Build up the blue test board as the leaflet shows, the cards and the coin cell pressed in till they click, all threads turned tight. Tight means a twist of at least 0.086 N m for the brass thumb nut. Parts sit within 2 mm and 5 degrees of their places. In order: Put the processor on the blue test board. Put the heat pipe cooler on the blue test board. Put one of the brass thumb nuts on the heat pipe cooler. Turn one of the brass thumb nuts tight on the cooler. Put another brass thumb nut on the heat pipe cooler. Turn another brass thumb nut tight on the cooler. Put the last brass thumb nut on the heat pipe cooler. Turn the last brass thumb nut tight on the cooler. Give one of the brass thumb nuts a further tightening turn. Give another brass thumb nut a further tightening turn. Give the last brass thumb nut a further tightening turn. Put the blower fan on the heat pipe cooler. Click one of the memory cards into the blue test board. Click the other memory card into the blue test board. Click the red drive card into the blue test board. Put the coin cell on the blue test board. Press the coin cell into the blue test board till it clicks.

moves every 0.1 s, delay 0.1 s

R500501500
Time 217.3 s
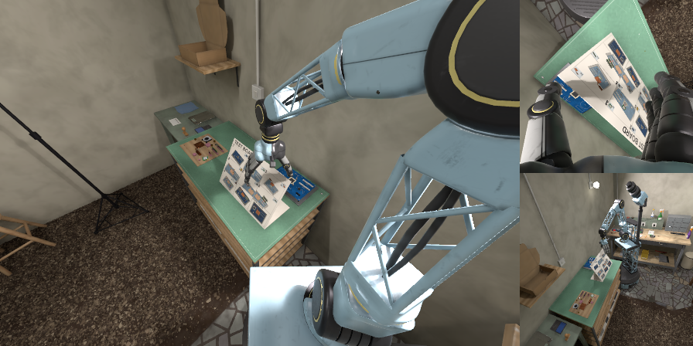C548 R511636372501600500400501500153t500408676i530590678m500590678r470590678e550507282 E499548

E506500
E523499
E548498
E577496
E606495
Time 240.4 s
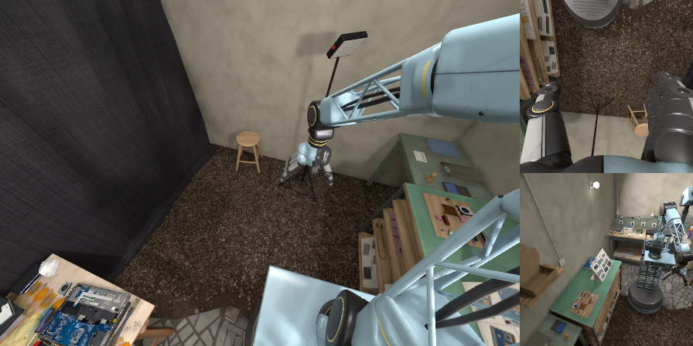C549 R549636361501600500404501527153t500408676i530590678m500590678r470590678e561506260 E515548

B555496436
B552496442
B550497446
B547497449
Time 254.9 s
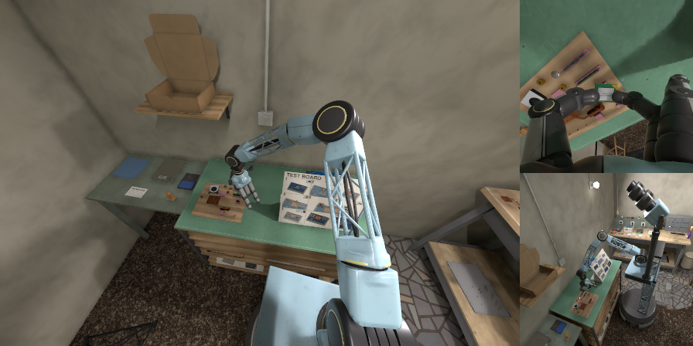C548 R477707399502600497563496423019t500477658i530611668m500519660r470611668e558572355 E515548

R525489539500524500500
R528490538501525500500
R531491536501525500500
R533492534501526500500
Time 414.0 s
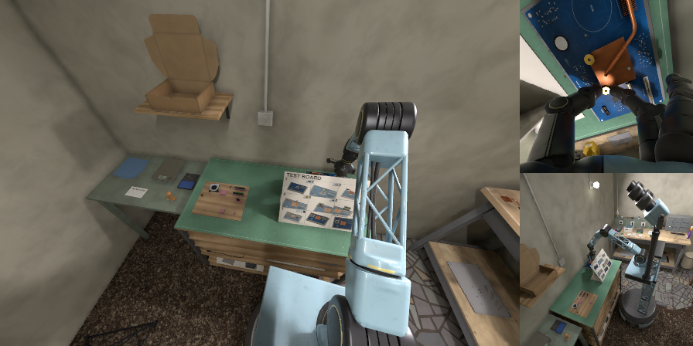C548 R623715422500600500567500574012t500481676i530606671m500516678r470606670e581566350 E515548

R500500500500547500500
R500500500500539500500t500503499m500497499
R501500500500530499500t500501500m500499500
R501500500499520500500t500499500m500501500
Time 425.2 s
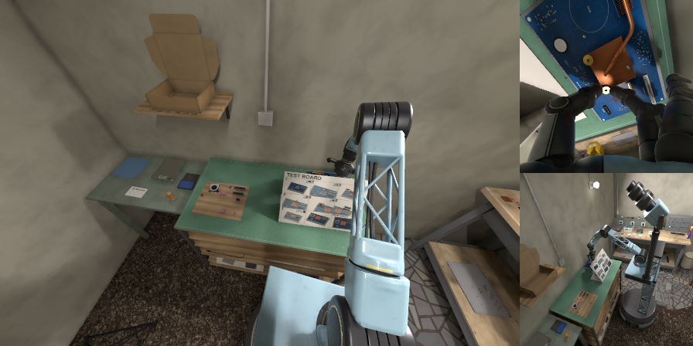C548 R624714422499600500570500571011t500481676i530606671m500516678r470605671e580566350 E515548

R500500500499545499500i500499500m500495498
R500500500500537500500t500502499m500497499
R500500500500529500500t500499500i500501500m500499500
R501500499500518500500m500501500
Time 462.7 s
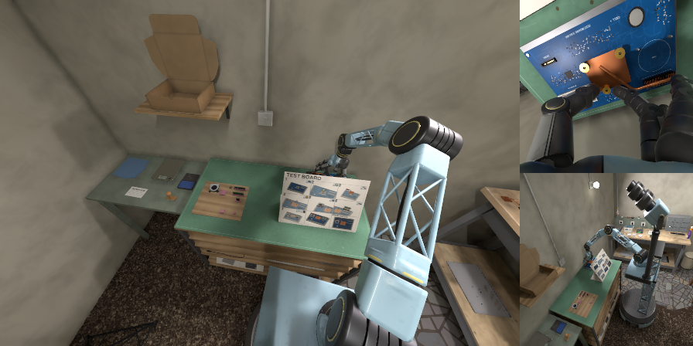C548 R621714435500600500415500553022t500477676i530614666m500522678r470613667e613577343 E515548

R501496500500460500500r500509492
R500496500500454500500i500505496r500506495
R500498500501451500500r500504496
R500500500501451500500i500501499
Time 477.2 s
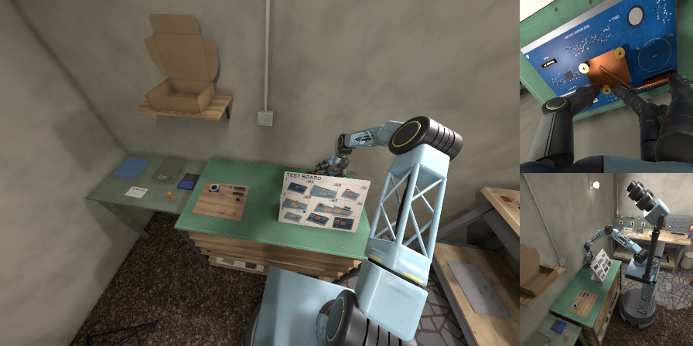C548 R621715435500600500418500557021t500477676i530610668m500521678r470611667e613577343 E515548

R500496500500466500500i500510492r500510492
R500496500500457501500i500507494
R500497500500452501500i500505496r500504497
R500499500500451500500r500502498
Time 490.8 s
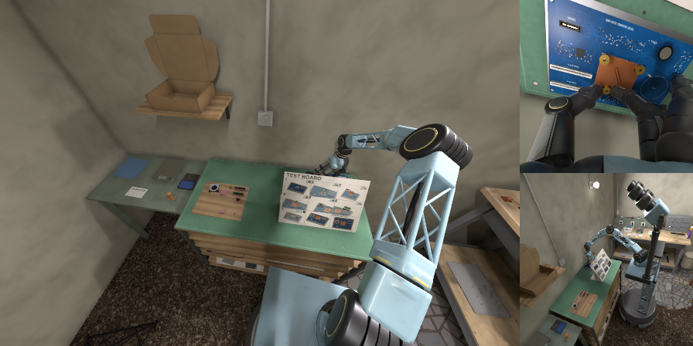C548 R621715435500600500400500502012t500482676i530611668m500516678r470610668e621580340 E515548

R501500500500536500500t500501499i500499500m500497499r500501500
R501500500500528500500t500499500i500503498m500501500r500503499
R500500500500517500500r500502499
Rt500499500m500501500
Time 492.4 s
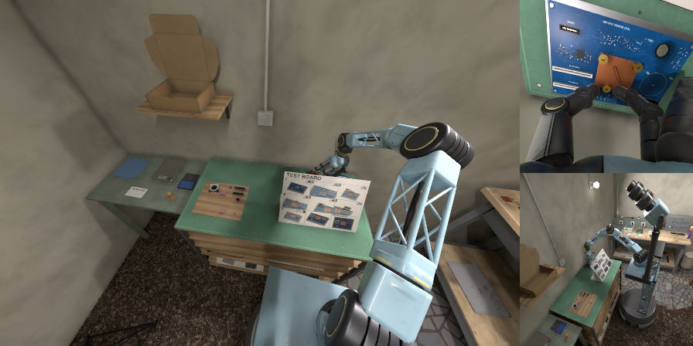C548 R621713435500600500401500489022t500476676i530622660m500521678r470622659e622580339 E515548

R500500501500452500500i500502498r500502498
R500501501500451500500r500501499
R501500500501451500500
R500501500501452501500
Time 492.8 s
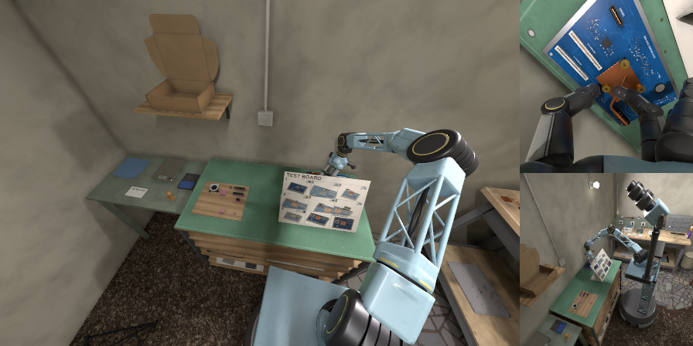C548 R621713435500600500430500428022t500476676i530625657m500521678r470625657e628585337 E515548

R500503500500454501500m500499500e516516494
R501504500500459500500t500504500m500495500
R500504500500467500500t500505500
R500502500501489500500m500495500
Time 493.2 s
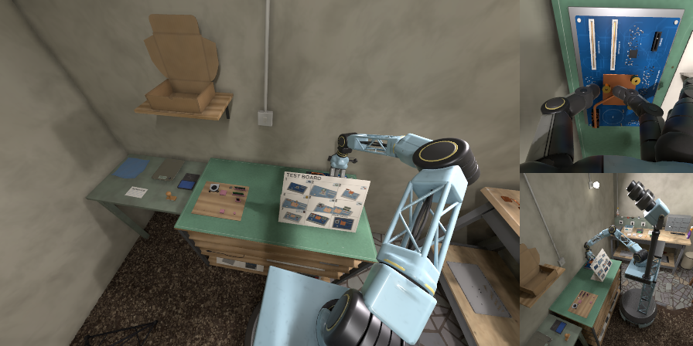C548 R621714435500600499488499401020t500477676i530625657m500520678r470625657e633590335 E515548

R499501500500515500500t500505500m500496500
R499500500500535500500t500501500m500497499
R499500500500544500500t500503499i500495504m500494498r500495504
R500500499500547500500i500493506m500493497r500493506e489489504
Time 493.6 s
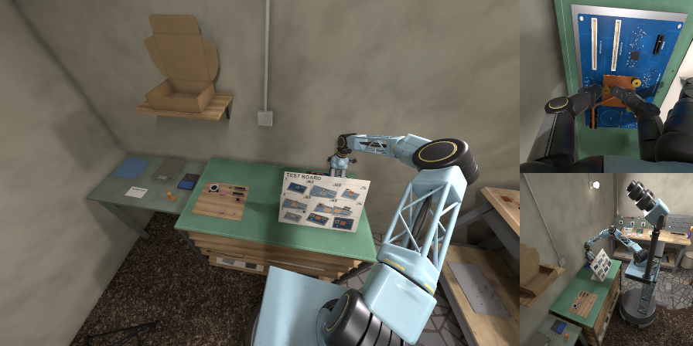C548 R621715435500600500478500402013t500481676i530625657m500517679r470625657e633589336 E515548

R500500500499548500500t500504498i500493506m500492497r500493506
R500499500499548500500i500492506r500492506
R500499500499548500500t500504499i500492506r500492506
R500500499500547499500t500503499i500493505m500493498r500492506
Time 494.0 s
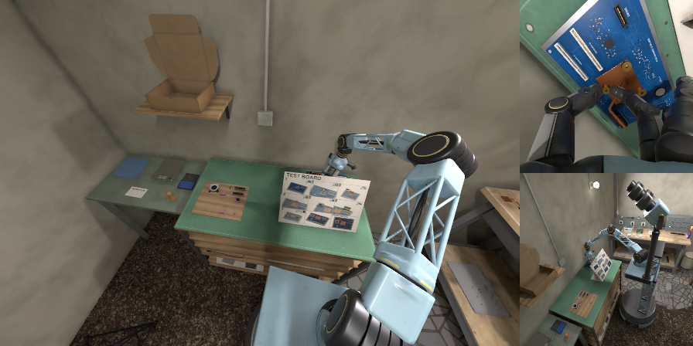C548 R621715435500600500422500437011t500482675i530617664m500516678r470617664e627585338 E515548

R501500500500548499500i500494504r500493505e485490506
R500499500499549500500
R501500500499548500500i500497502r500498501
R501500500500544500500i500497502m500494498
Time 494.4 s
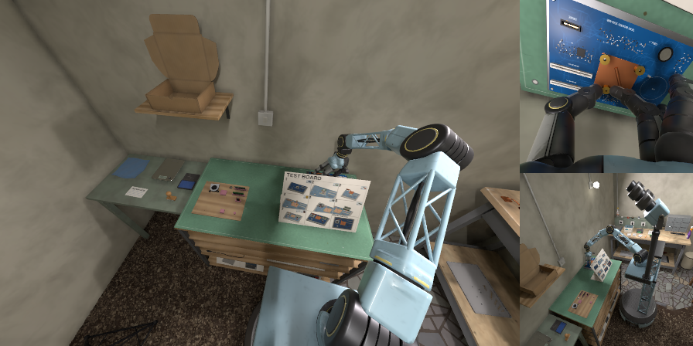C548 R621715435500600500400500500011t500482676i530609669m500516678r470608670e621581340 E515548

R500499499500537500500t500501500i500499500m500497499
R501500499500529500500t500499500i500501499m500499500
R501500500499518500500m500501500
R500499500i500502499
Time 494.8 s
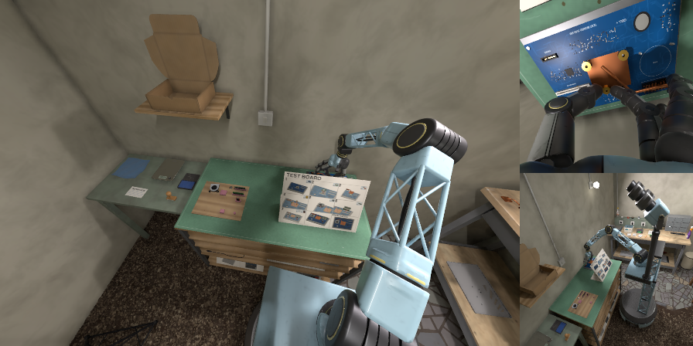C548 R621715435500600500414500551012t500482676i530607670m500517679r470607670e615578342 E515548

R501498500500501500500t500498500m500500499
R501497500t500498500m500501499
R500495500t500496500m500503499
R500494500t500497500m500504500
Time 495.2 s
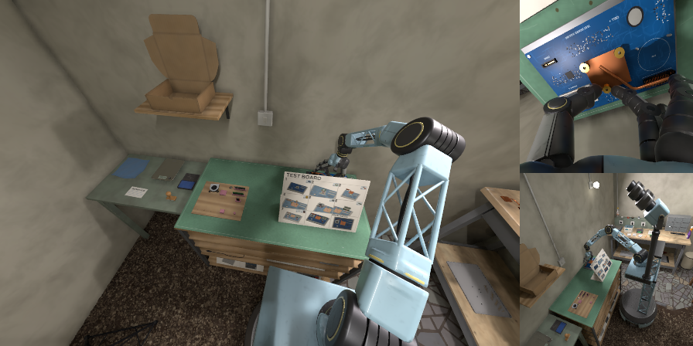C548 R621714435500600500418500557016t500480676i530609669m500518678r470607670e615577342 E515548

R500492500i500506496r500507495
R500490500i500511492m500501500r500512492
R500489499t500499500i500512491r500513490
R500490499i500509493r500509493
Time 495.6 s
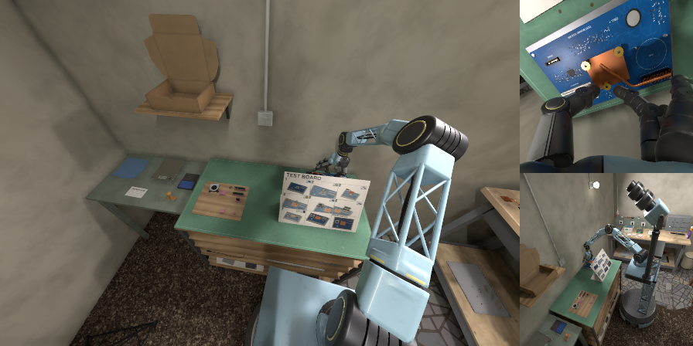C548 R621711435500600500417500556022t500477676i530614665m500522678r470614666e614575341 E515548

R500493500i500506495r500505496
hold
hold
Rr500503497
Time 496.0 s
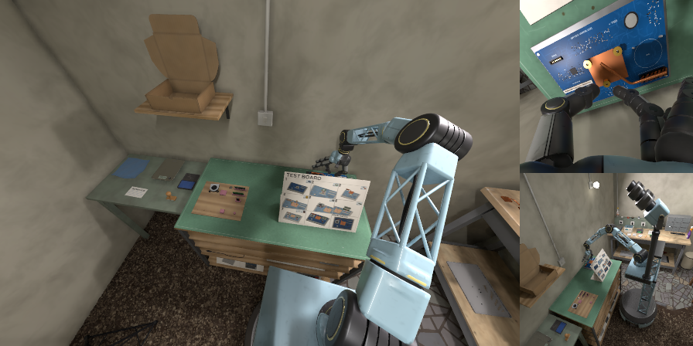C548 R621708435500600500417500556022t500476676i530624658m500521678r470622660e614573340 E515548

hold
Rt500499500m500501500r500503497
Rt500488505m500512504r500504496
Rt500465507m500535506
Rt500448504m500554502
Rt500445496m500553496r500503497
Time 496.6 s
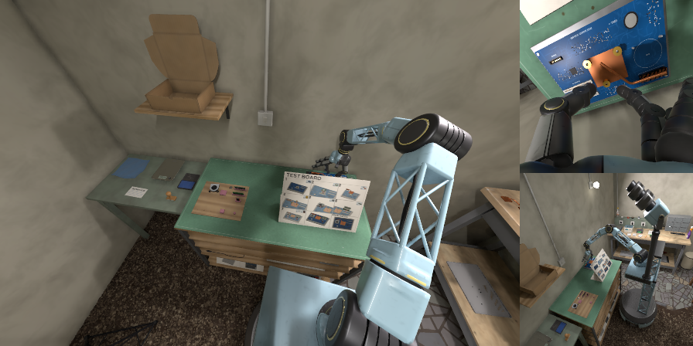C548 R621708435500600500417500556048t500464680i530624657m500536683r470622660e614573341 E515548

Rt500462494m500536494
hold
Rt500488496m500506498
Rt500494497r500503497
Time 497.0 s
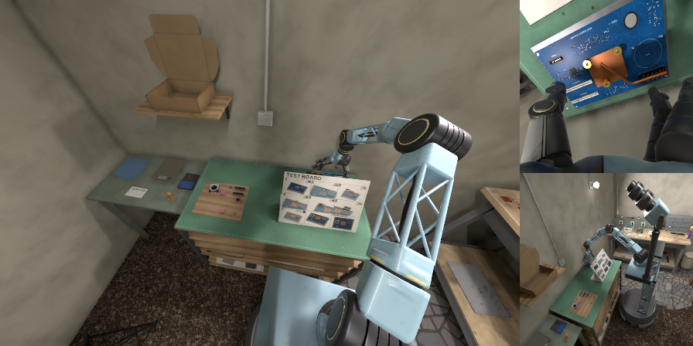C548 R621708435500600500417500556153t500412678i530624657m500589679r470621660e614573341 E515548

R500500499t500499498m500498499r500504497
R497500497t500505500m500495500
R495500495t500508500m500492500
R492500493t500510500m500491500
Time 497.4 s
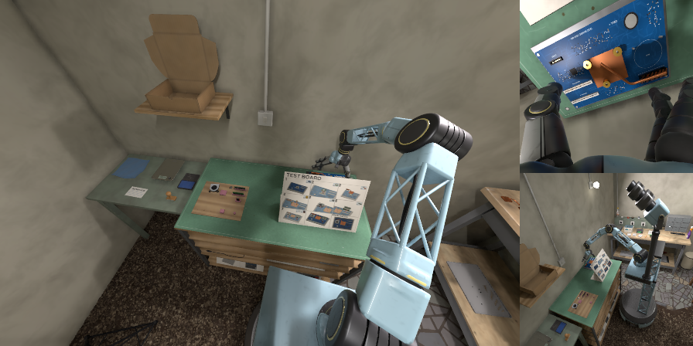C548 R621708435500600500417500556153t500410676i530624657m500587678r470623659e614573340 E515548

R489501490t500510499m500490499
R485502486t500509499m500490499
R482503484500501500500t500507500m500490500
R483504485500504500500t500506500m500490500
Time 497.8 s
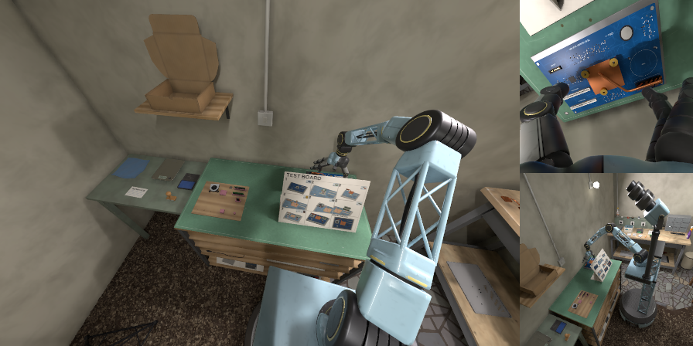C548 R616709431500600500417500556129t500422676i530624657m500574678r470625657e612570339 E515548

R485506487500508500500t500506500m500489500
R490505492500515501500t500507500m500489500
R494503495500520501500t500508499m500489500
R498502498500523501500t500508499m500489500
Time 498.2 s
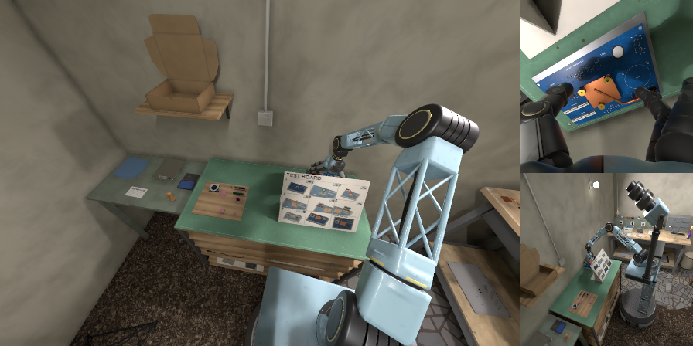C548 R610711426500600501424500565108t500430676i530624657m500561678r470625657e609566339 E515548

R498502498500523501500t500508500m500489500
R499502498500523500500t500508500m500489495e493497501
R499501498501523500500t500509500m500488489
R499501499501523500500t500510500m500489486
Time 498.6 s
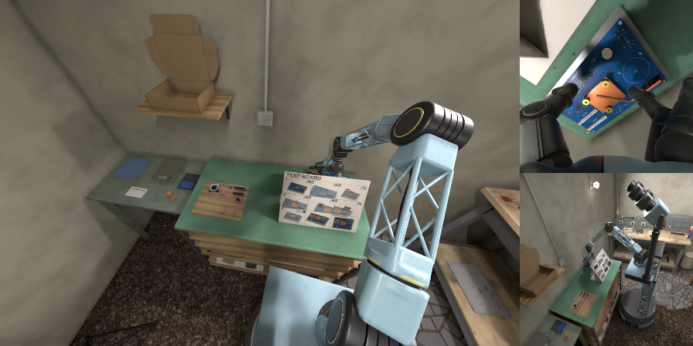C548 R610712425499600501449499586085t500438676i530624657m500547677r470625657e605564340 E515548

R499501499501523500500t500510500m500490487
R499502499500523500500t500509497m500491493
R499502499500523500500t500510492m500490497
R499502499501523500500t500511487m500490499
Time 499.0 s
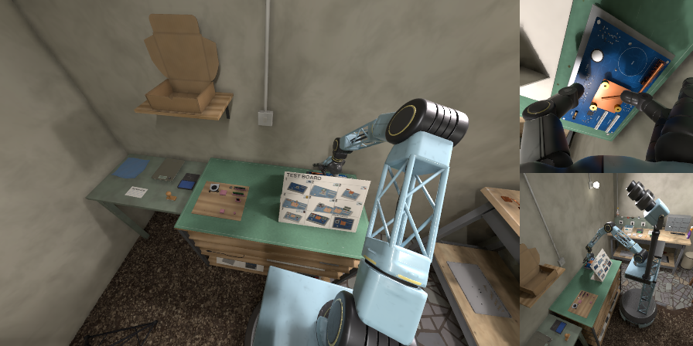C548 R609712425500600503480497598060t500450675i530624657m500532661r470625657e601563341 E515548

R499503499501522500500t500511485m500494500
R499503499501519500500t500510489m500495500
R500502499500515500500t500508494m500495500
R500502500500511500500t500507499m500496500
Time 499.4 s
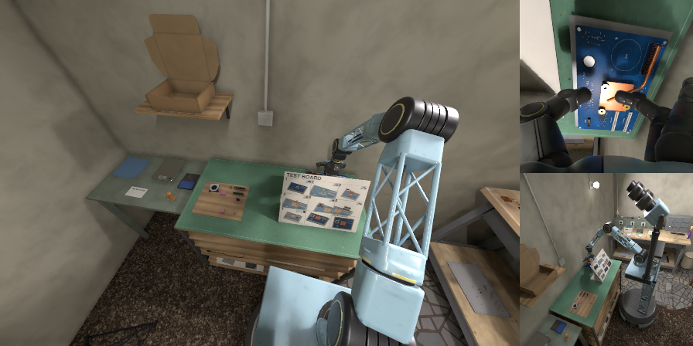C548 R609713424500600504511496599036t500465659i530624657m500523660r470625657e596562342 E515548

R499501500500507500500t500506501
R500502500501505500500t500505501
R500502500501503500500t500506500
R500501500500502500500t500505500
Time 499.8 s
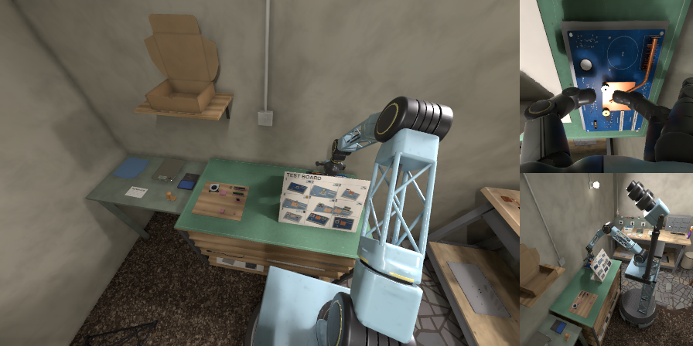C548 R609714424501600504523496597025t500472658i530624657m500520660r470625657e594562343 E515548

Rt500505500
Rt500502498i500498501m500494497r500498502
R500500499t500501500i500500499m500500499r500500499
Rt500501500i500501499m500501500r500500499
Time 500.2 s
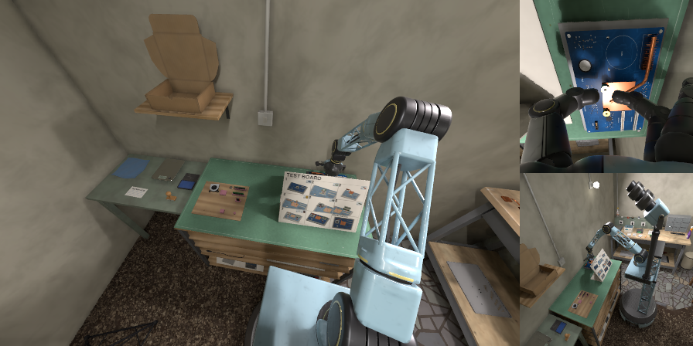C548 R609714424501600504525496597018t500477658i530623658m500518660r470624657e594562343 E515548

Rr500501499
hold
Rm500501501
hold
R500502500
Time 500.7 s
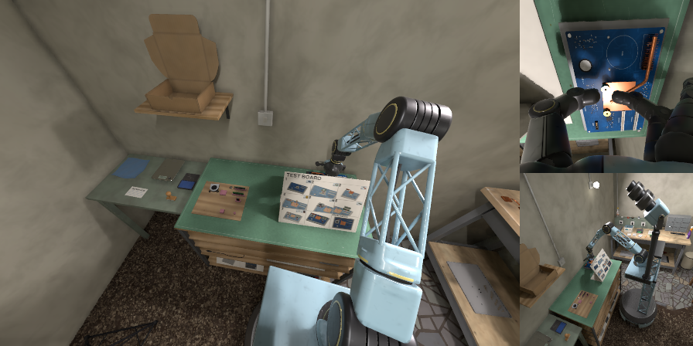C548 R609714424501600504524496597018t500478658i530625657m500519660r470625657e594562343 E515548

R499504500
R499506500
R499507500
R500506500
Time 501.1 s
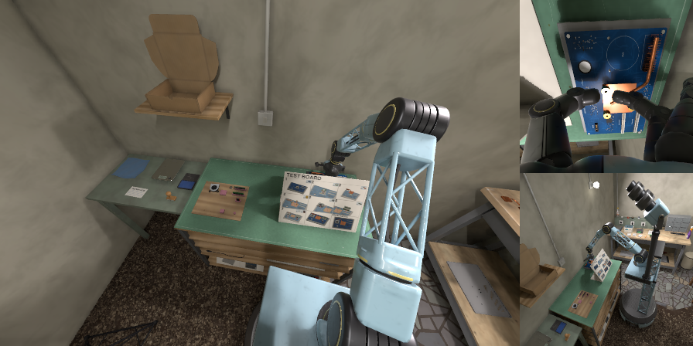C548 R608716424501600504524496597018t500478658i530625657m500519660r470625657e594563344 E515548

R500505500
hold
hold
Rm500499500
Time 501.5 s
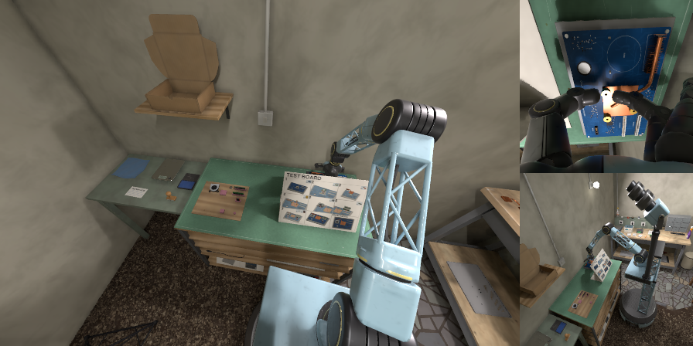C548 R608718424501600504524496597018t500478658i530625657m500519660r470625657e594564344 E515548

Rt500504500m500496500
Rt500505500m500495500
Rt500505500m500495500
Rt500504500m500495500
Rt500503500m500495500
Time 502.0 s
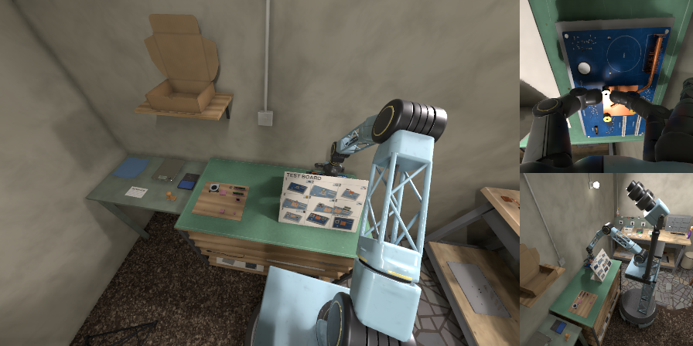C548 R608718424501600504524496597009t500482658i530625657m500515660r470625657e594564344 E515548

Rt500499500m500498499
Rt500502498i500496503m500494496r500496503
Ri500494505r500494505
Rt500504498m500494497r500494505
Ri500496504m500493497r500495504
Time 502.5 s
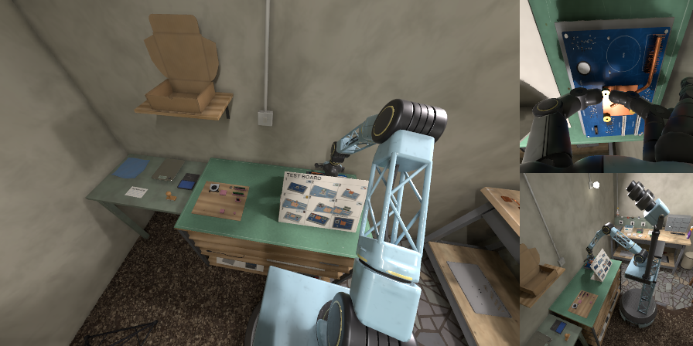C548 R608718424501600504524496597008t500482658i530621659m500514660r470621660e594564344 E515548

Ri500495504m500492497r500495504
Rt500505498i500495504m500491496r500496503
Rt500505497r500496503
Rt500506497i500496503m500490495r500496503
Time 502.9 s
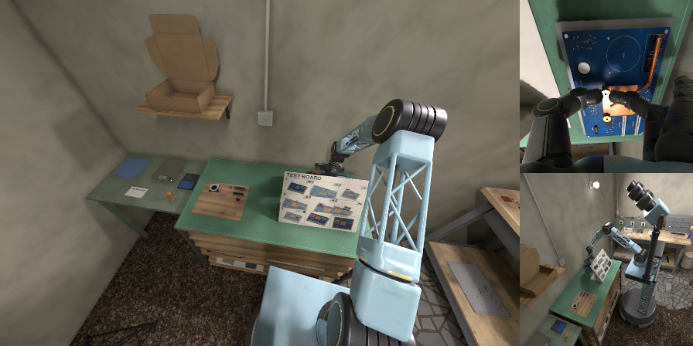C548 R608718424501600504524496597008t500483658i530616664m500514661r470615665e594564344 E515548

hold
R500501499500501500500t500507496i500497502m500488494r500497502
R500501500500504500500i500497502r500497502
R500501500500507500500m500487493r500496502
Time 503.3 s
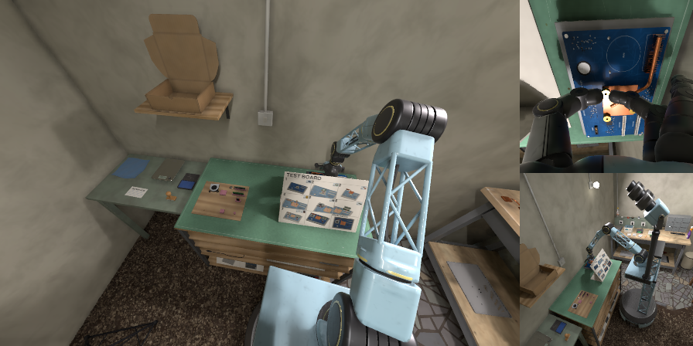C548 R608718424501600504525496597008t500483658i530612667m500514661r470611667e594564344 E515548

R500501500500511500500t500508495i500497502m500486492
R500501499500516500500i500497502m500485492r500497502
R501501499500523500500
R501501499500529500500t500509495i500497501m500484491r500497502
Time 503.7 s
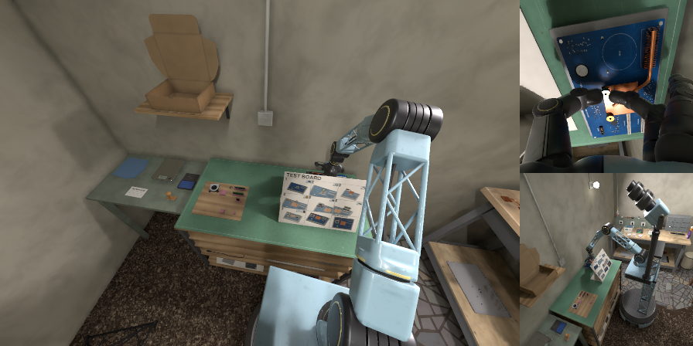C548 R608718424501600504538496592008t500483658i530609669m500514661r470607670e591564345 E515548

R501501499500532499500
R500501499499534499500t500510494i500496502m500482490r500496502
R500501499499535500500t500511494i500496502r500496502
R501501499500535500500t500511493i500495503m500481489
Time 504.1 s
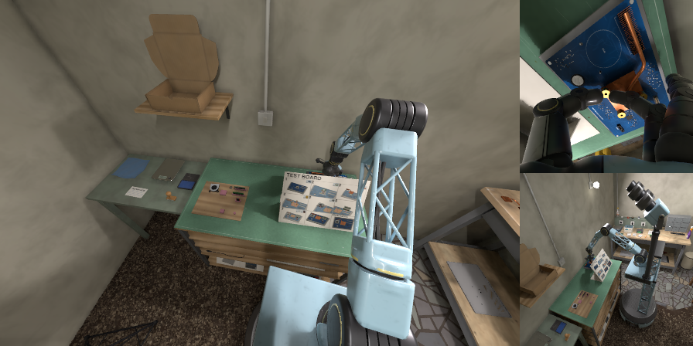C548 R609718424503600503573495568008t500483658i530605671m500514661r470604672e584564347 E515548

R501501499500535500500i500496502m500480488r500497502
R501501499500534499500
R501501499500531499500t500512492i500497502m500479487r500497502
R500501499500525500500
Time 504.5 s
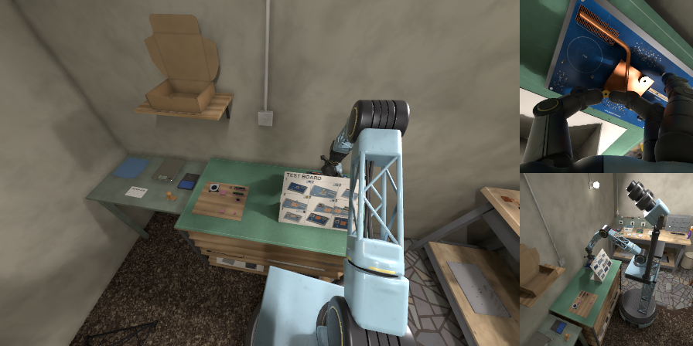C548 R609718424504600501596496527008t500483658i530600673m500514661r470601674e576565350 E515548

R500501499500515500500t500513492i500496502m500478487r500497501
hold
hold
Ri500498501m500478486r500498501
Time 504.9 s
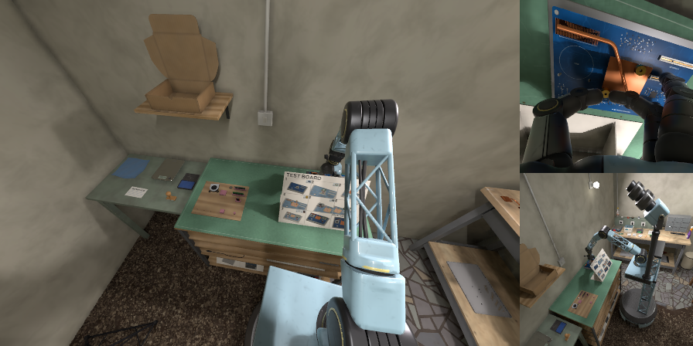C548 R609717424504600501600496504008t500483658i530596676m500514661r470597675e572566351 E515548

hold
hold
hold
R500501499499512500500
R500501499499523500500
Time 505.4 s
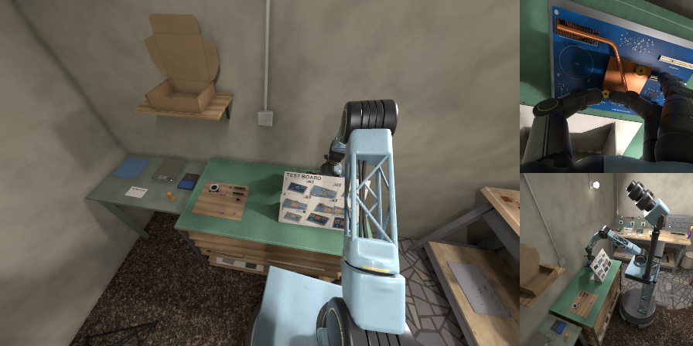C548 R609717424504600501600496503008t500483658i530595676m500514661r470595676e572566351 E515548

R500501499500528500500
R500501499500525500500
R500501499500517500500
hold
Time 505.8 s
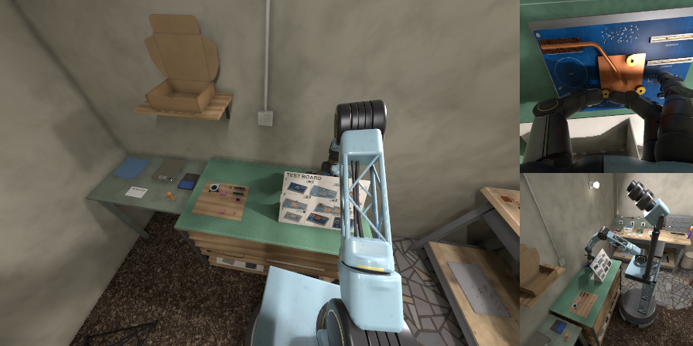C548 R609717424504600499595496469008t500483658i530595676m500514661r470595676e568567352 E515548

hold
hold
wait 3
R500501499500511500500
R500501499500522500500
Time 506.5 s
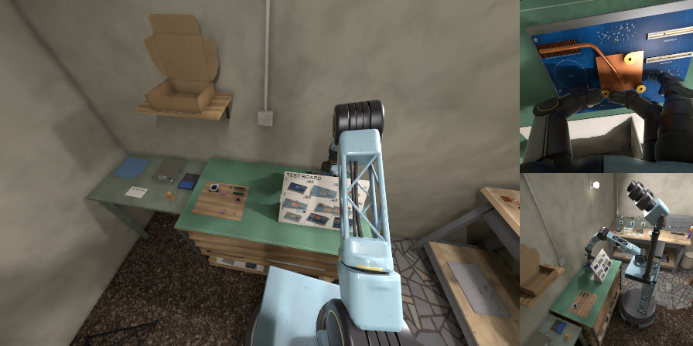C548 R609717424504600499594496466008t500483658i530595676m500514661r470595676e567568353 E515548

R500501499500528500500
R500502499499526500500
R500502499499517500500
hold
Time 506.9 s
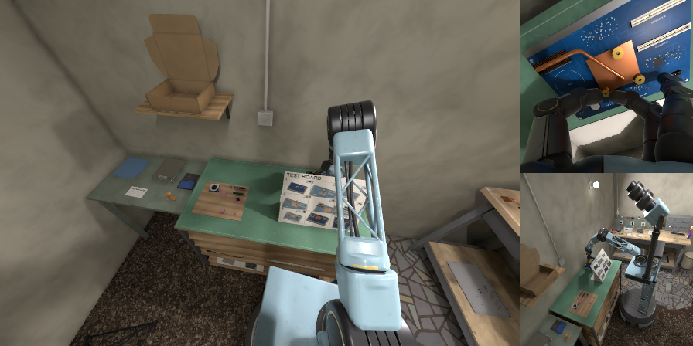C548 R609717424503600497578496438008t500482658i530595676m500514661r470595676e563569354 E515548

R501502500500502500500
hold
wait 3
Rt500507496m500488494
Rt500499500m500499500
